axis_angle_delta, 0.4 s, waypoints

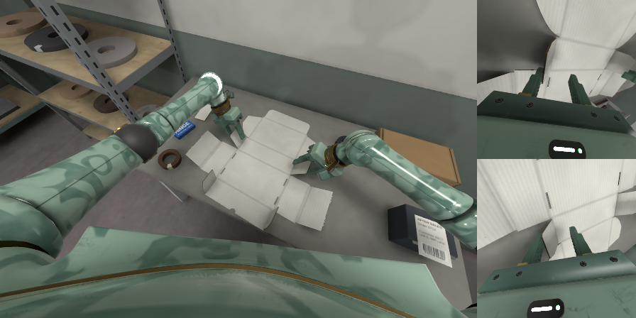R 430 -195 67, 19 40 -90, 38 81 44, 50. L 550 58 68, -18 -41 -90, -39 -80 44, 50. Base. Head 6 59. Camera 131 7 584, 51 5 -86, 10 -99 0

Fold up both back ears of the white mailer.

right position: 2.3 4.7 0.9; rotation: 0.94 -0.34 0.01 1.4; gripper: 5.0
left position: -2.2 -4.6 0.9; rotation: -0.85 0.53 -0.05 1.5; gripper: 5.0
base: 0.0 0.0 0.0
head: 0.2 -0.1
